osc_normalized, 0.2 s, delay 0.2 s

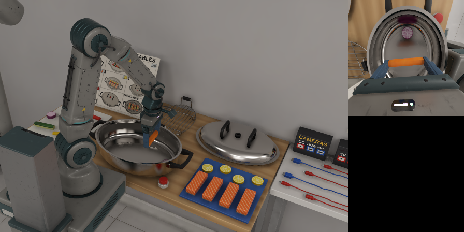R 354 -141 119, 0 1 -100, -100 -4 0, 93. Base. Camera -764 -697 1067, 77 32 -56, 41 -91 4

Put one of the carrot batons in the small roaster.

[0.001, -0.018, -0.003, 0.009, -0.007, -0.013, -0.63, 0.000, 0.000, 0.000]
